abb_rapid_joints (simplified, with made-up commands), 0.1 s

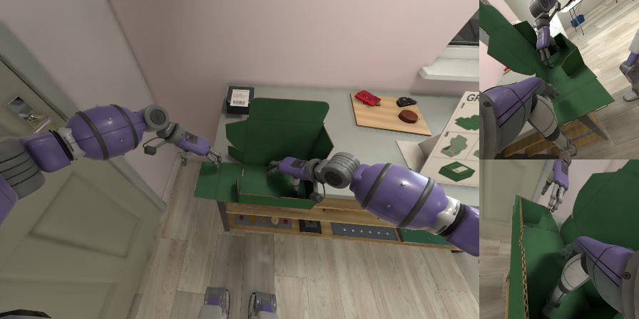R joints 52 49 -69 101 54 -36 -3, 428 -117 814, 3 3 -100, 62 79 5, 96, tips 15 -16 120, 24 105 124, 6 106 125, -10 41 66. L joints 69 48 -77 80 103 -53 -67, 459 177 841, -1 2 -100, -10 99 2, 96, tips 15 12 123, 24 -106 124, 6 -107 125, -10 -40 66. Torso joints 500. Base. Head 5 55. Camera 116 7 1383, 57 5 -82, 9 -100 0
T_ROB_R: MoveAbsJ [51.9,48.8,-68.8,100.5,53.6,-35.6,-2.8], v10, fine, tool0;
T_ROB_R: g_MoveTo 96.0;
T_ROB_R: Set_thumb [14.7,-16.2,120.1];
T_ROB_R: Set_index [23.5,105.5,124.4];
T_ROB_R: Set_middle [6.5,106.4,125.4];
T_ROB_R: Set_ring [-10.4,40.7,66.0];
T_ROB_L: MoveAbsJ [69.3,47.6,-76.7,80.3,102.5,-53.0,-67.3], v10, fine, tool0;
T_ROB_L: g_MoveTo 96.0;
T_ROB_L: Set_thumb [15.2,11.9,122.7];
T_ROB_L: Set_index [24.0,-106.0,123.9];
T_ROB_L: Set_middle [6.3,-106.7,125.0];
T_ROB_L: Set_ring [-9.8,-40.2,66.3];
Set_torso [500.1];
Set_base [0.0,0.0,0.0];
Set_head [5.4,55.4];

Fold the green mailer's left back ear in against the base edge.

T_ROB_R: MoveAbsJ [52.3,48.2,-69.5,99.4,54.1,-37.6,-2.9], v100, fine, tool0;
T_ROB_R: g_MoveTo 92.5;
T_ROB_R: Set_thumb [14.9,-15.8,120.3];
T_ROB_R: Set_index [23.5,105.7,124.3];
T_ROB_R: Set_middle [7.2,93.8,128.1];
T_ROB_R: Set_ring [-10.4,40.7,66.1];
T_ROB_L: MoveAbsJ [70.5,45.2,-76.2,75.5,102.4,-53.8,-65.6], v200, fine, tool0;
T_ROB_L: Set_thumb [15.1,11.9,123.2];
T_ROB_L: Set_middle [6.6,-107.2,125.0];
Set_base [0.0,-0.1,0.0];
Set_head [5.2,55.3];
